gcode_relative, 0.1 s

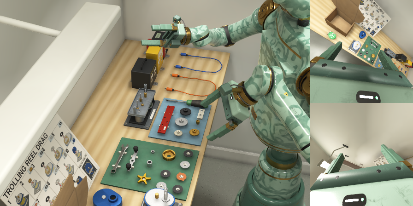R 512 -202 502, 96 21 21, 29 -52 -81, 110. L 391 306 518, 66 -18 -73, -2 -98 22, 110. Base. Camera 636 1298 1396, -7 -77 -63, -99 10 -1

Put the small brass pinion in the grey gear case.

T1 G91 G1 X-4.6 Y-8.9 Z-39.8 A-4.4 B8.0 C-2.1 S110.0
